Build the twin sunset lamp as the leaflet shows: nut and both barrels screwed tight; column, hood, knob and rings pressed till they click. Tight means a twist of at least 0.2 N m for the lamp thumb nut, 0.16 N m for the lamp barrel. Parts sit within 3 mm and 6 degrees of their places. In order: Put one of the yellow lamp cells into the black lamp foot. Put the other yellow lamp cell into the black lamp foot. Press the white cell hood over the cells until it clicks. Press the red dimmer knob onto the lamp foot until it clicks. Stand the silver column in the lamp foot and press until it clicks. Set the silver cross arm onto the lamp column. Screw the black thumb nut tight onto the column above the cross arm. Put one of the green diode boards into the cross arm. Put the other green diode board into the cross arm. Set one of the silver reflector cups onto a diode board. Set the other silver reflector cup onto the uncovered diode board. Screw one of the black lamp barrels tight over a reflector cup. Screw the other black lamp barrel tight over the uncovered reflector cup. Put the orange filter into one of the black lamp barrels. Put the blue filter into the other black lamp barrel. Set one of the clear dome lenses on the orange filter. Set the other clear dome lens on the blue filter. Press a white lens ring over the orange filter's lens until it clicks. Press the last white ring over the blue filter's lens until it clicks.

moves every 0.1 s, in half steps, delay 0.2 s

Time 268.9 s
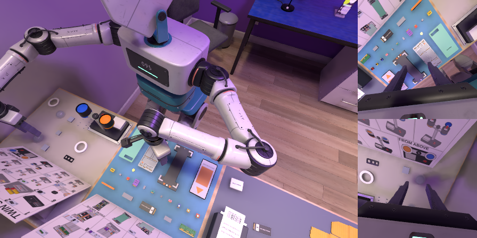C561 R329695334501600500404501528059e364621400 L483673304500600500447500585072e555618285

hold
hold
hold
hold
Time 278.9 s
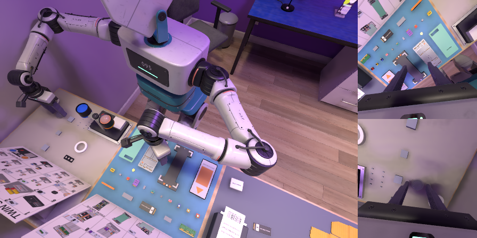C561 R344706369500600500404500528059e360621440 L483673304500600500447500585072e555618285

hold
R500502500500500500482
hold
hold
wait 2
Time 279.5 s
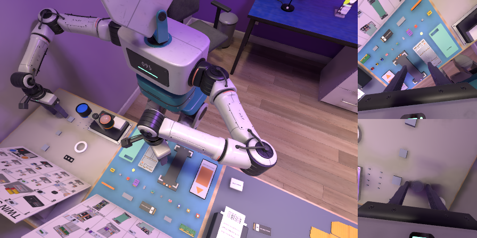C561 R344707369500600500404500528059e360621440 L483673304500600500447500585072e555618285

hold
hold
R502502501500500500495
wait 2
R505478498
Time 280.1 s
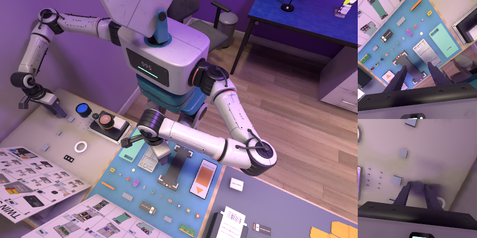C561 R344707369500600500404500528044e360621440 L483673304500600500447500585072e555618285

R512454495
R530432486
R548424477
R559420472
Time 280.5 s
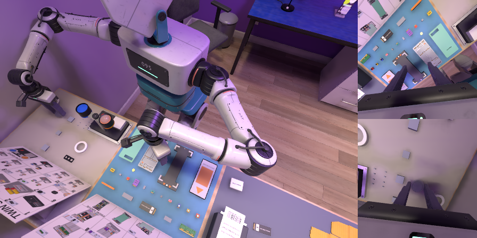C561 R349696367500600499404500528044e360619441 L483673304500600500447500585072e555618285

R562418471
R562418471e502462474
R563418469
R563418469
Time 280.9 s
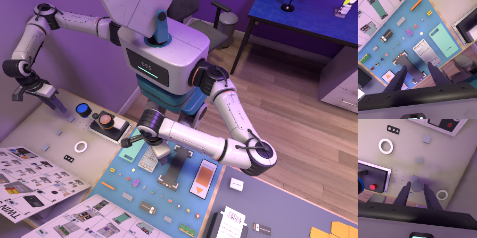C561 R363678361499600500404500528044e360613437 L483673304500600500447500585072e555618285

R562418471
R562418471
R566422473
R577438477e516454461
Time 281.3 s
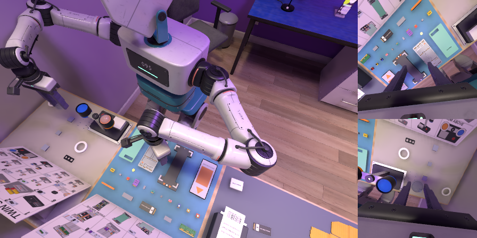C561 R375662355500600500404500528044e362604429 L483673304500600500447500585072e555618285

R587462484
R582496493
R566524498
R538536500
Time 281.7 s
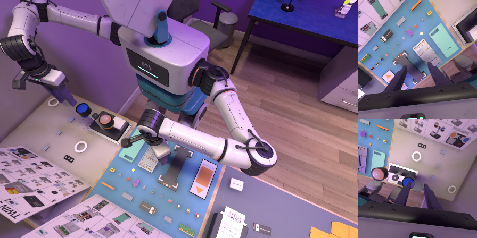C561 R394655352499600500404499528044e365596421 L483673304500600500447500585072e555618285

R514532498
R503520499
hold
hold
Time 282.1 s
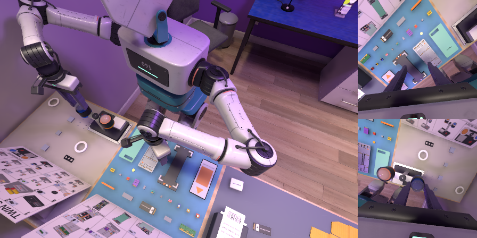C561 R398660352500600500404500528044e364598419 L483673304500600500447500585072e555618285

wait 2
R500504500
R503510499
R503512499
R500510500
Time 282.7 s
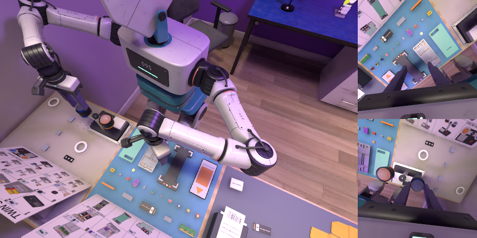C561 R398661352500600500404500528044e364598419 L483673304500600500447500585072e555618285

hold
R500504500500500500510
R500502500500500500503
hold
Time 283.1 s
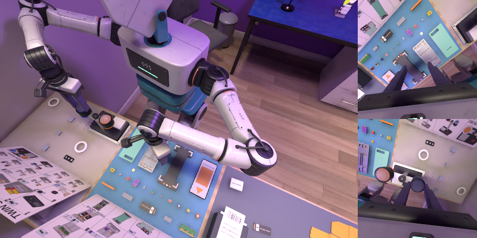C561 R398663352500600500404500528044e364599419 L483673304500600500447500585072e555618285

R497500501
R496500500
R495500502
hold
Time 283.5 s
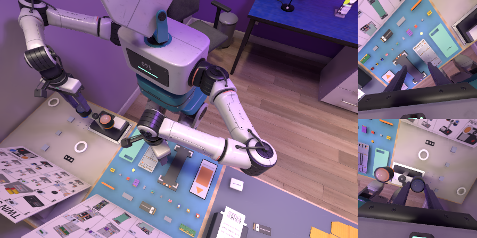C561 R398663352500600500404500528047e364599419 L483673304500600500447500585072e555618285

R497500501
hold
hold
hold
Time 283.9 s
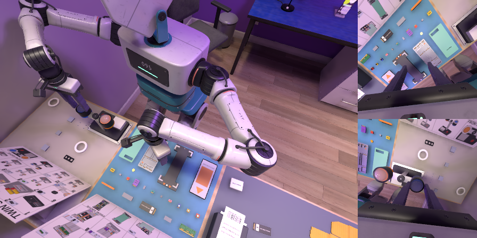C561 R397663352500600500404500528047e364599419 L483673304500600500447500585072e555618285

R501476498 L485508512504490493496
R497454492500500500508 L471516526510476485492
R483458464 L467520533518460478500
R470476435500500500518 L468518535524448474488e434500493
R464504416e515496436 L467516537531442475500
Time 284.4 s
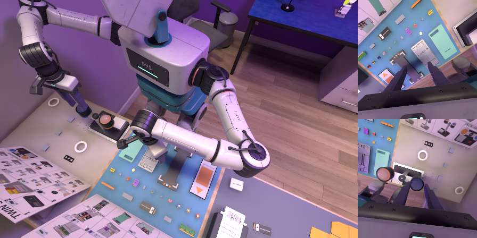C561 R396657350500600500404500528049e365597417 L479676308507600506437500578072e544619283

R463530411500500500508e515506431 L464514540534440477497
R466554417e512518437 L462514539537442481500
R470572428 L458514539540442484496
R478586451 L455514540539440489500
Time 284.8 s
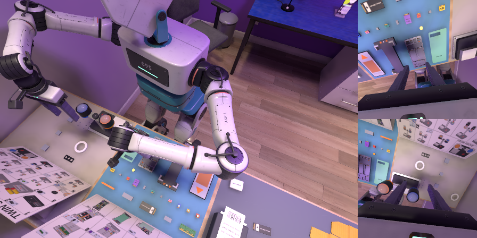C561 R389659332501600501404501528073e368598402 L472679316517592535410500543057e534622282

R488600471 L453512539541440494496
R493606487 L452510536540440500500
R497606496 L450510533540440505496
R500596500 L448508532542440510500
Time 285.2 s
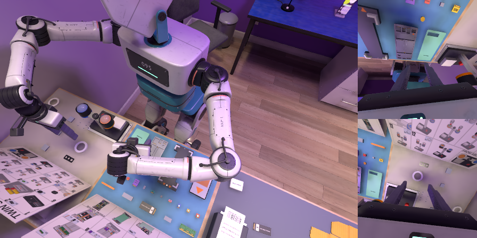C561 R385679323501600501404500528073e368608396 L462682324500575566400500499049e538631282

R500584500 L446506531540440514496
R500560500 L444504525537440519500
R500538500 L443502523536440523500e569546527
R502518501 L444500521534440526500e567548532
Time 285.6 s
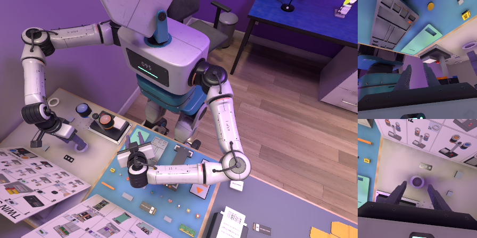C561 R385699323500600500404500528073e367616394 L450684331462552577411500455041e552643286

R500506500 L443498518531440532500e557560538
L436498519526442533500e537580546
L428500522520448531500e510594550
L417504534511466519500e461578527
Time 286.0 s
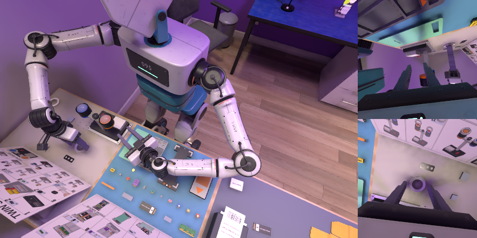C561 R385702323500600500404500528073e367617394 L437684335423522560439501421041e563656294

L410508544e419548501
L409506545e403526491
L420504542499500502500e409516494
L442502533
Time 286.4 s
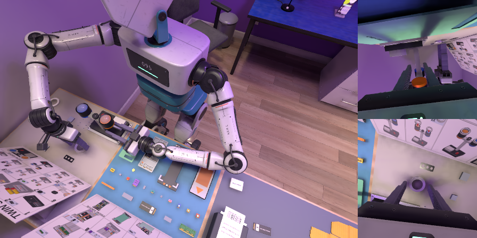C561 R385702323500600500404500528073e367617394 L418685342411509544456501410041e549668296

L463502524497500501475
L483500511
L494500504
hold
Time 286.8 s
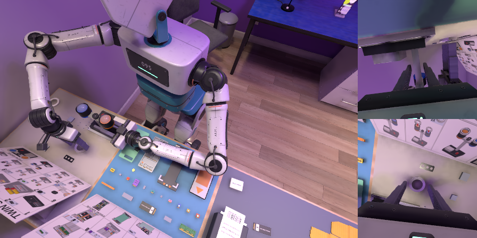C561 R385702323500600500404500528073e367617394 L407686348411509544456500410041e538670296

hold
hold
hold
L502500501500502500495
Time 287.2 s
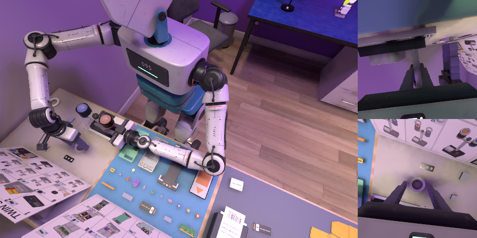C561 R385702323500600500404500528073e367617394 L407686348410509544456500410019e538670296

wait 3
L501502503
L501506503
L502508501
L502510501
L502512501
hold
hold
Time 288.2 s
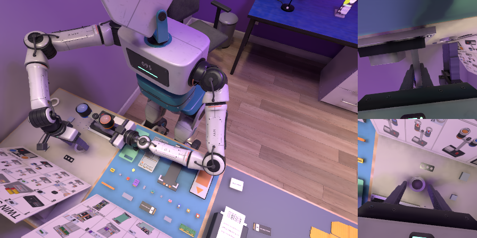C561 R385702323500600500404500528073e367617394 L407686348411508544456500410019e538670296

R500512500
R502522501
R501522503
R499516502
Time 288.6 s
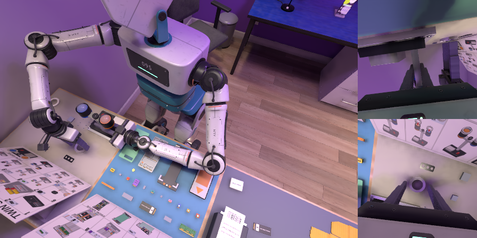C561 R385704323500600500404500528073e367618394 L407686348411508544456500410019e538671296

R498510499
R499506497
R500502500
hold
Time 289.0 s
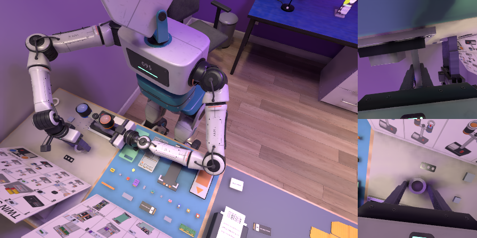C561 R385707323500600500404500528073e367620393 L407686348411508544456500410019e538671296

hold
R500500500500500500473
hold
hold
hold
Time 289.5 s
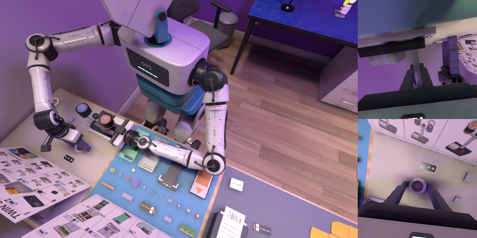C561 R385707323500600500404500528072e367620394 L407686348411508544456500410019e538671296

hold
hold
R498478499
R498454499e502474501
R500430500e502462505
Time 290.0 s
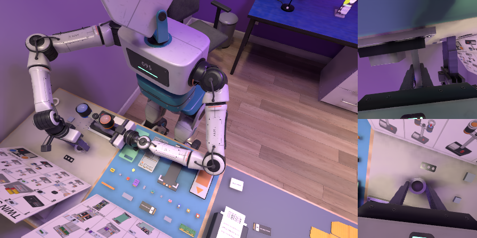C561 R385705323500600500404500528058e367619394 L407686348411508544456500410019e538671296

R500416500e503458508
R500404500
R502402501
R512402504
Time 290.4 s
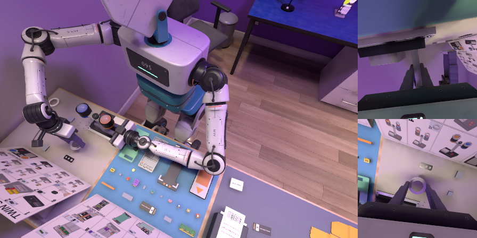C561 R385690323500600499404500528058e367610396 L407686348411508544456500410019e538671297

R523406507
R542416515
R559426521
R571438528
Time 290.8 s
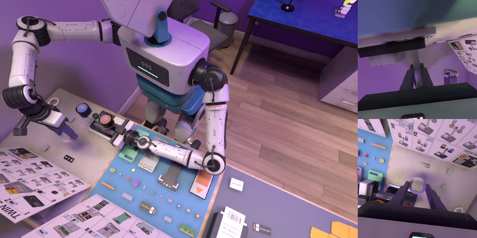C561 R389669324500600499404500528058e369601398 L407686348411508544456500410019e538671297

R577448529e517460502
R581454530
R583456531
R585460532
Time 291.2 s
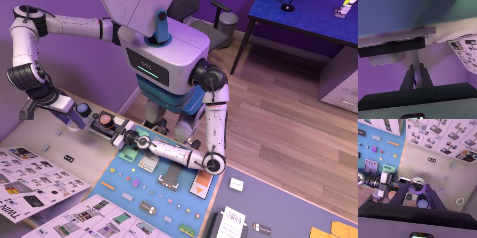C561 R405656331499600499404500528058e373592398 L407686348411508544456500410019e538671297

R581472530
R561506522
R537538512
R518546505
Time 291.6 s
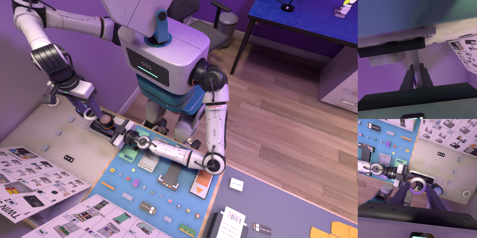C561 R422648338499600499404500528058e377587397 L407686348411508544456500410019e538671297

R504534502
R499518502
hold
hold
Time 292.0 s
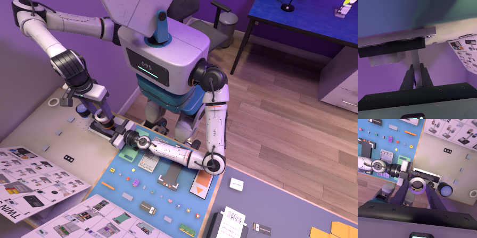C561 R426657339500600500404500528058e376590395 L407686348411508544456500410019e538671297

hold
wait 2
R499512497503500504500
R502522496504500506500
R501524498503500508500
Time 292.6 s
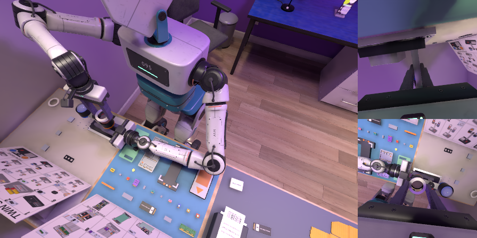C561 R426659339498600501404498528058e376590394 L407686348411508544456500410019e538671297

R500520500504500506500
R500514500
R498510499
R497506501e501496503
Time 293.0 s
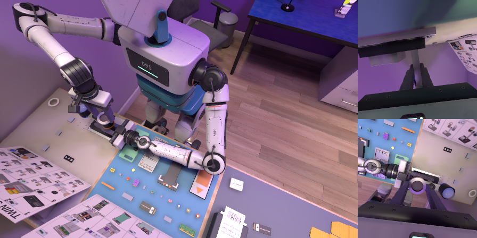C561 R426662339495600503404494528058e378590391 L407686348411508544456500410019e538671297

R496504503
R496502503
hold
R498502499497500496500
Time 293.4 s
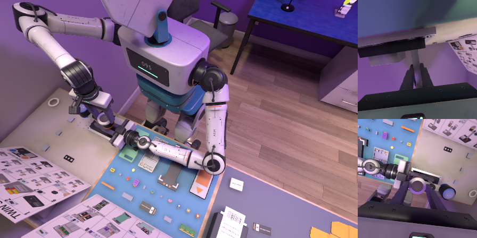C561 R425663339495600503404494528058e378590392 L407686348411508544456500410019e538671297

R498502499496500494500
R500504500496500494500
R501504498498500495500
R501504498
